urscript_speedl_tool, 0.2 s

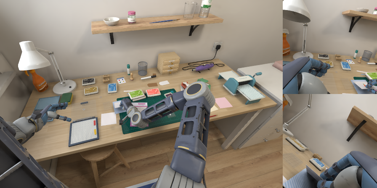R -128 679 612, -44 74 51, -25 -65 72, 0, tips 13 28 105, 18 40 105, 3 42 105, -11 41 102. L -335 492 405, 74 53 42, 49 1 -87, 81, tips 13 10 103, 18 -89 104, 3 -89 105, -11 -90 102. Camera 1464, 0 69 73, 100 0 0

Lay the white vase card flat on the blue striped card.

speedl(in_tool([0.000, -0.002, -0.001, 0.00, 0.00, 0.00]), a=5) # right
rq_move(241) # right
set_thumb([-0.001, -0.022, -0.002]) # right
set_index([0.000, 0.027, 0.003]) # right
set_middle([0.000, 0.024, 0.000]) # right
set_ring([0.000, 0.022, 0.000]) # right
speedl(in_tool([0.000, 0.000, 0.000, 0.00, 0.00, 0.00]), a=5) # left
rq_move(0) # left
set_thumb([0.000, 0.000, 0.000]) # left
set_index([0.000, 0.000, 0.000]) # left
set_middle([0.000, 0.000, 0.000]) # left
set_ring([0.000, 0.000, 0.000]) # left
